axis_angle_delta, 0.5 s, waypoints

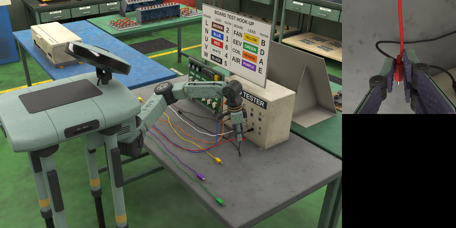R 720 -166 961, 16 -11 -98, 54 84 -1, 11. Base. Camera -327 -1225 1900, 47 74 -49, 84 -54 -2

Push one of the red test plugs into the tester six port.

position: 8.3 0.5 -1.9; rotation: 0.01 -0.01 1.00 29.8; gripper: 0.0
